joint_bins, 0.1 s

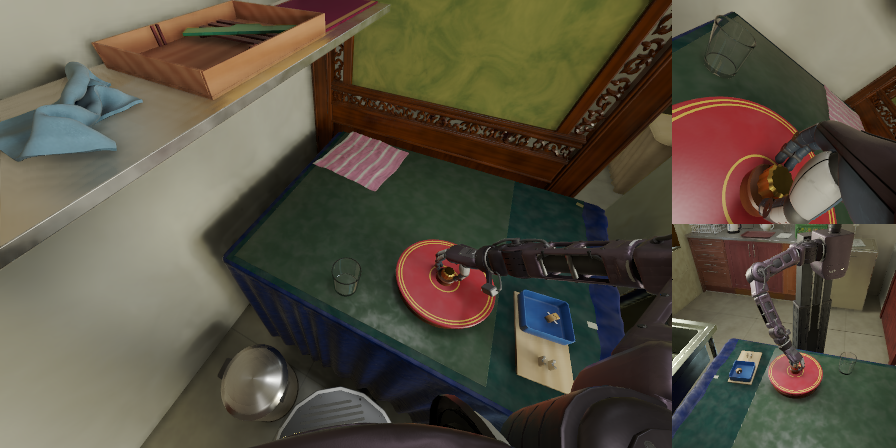R joints 85 72 -139 90 2 8 74, 407 -365 99, 1 -1 -100, 83 55 1, 37, tips 13 14 105, 20 64 105, 6 64 105, -8 34 55, -18 33 49. Torso joints 824. Base. Camera 125 -15 725, 62 -9 -78, -15 -99 0

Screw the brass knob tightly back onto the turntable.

112 123 151 109 102 163 120 118 128 128 128 128 128 128 128 128 128 128 128 128 128 128 128 128 128 128 128
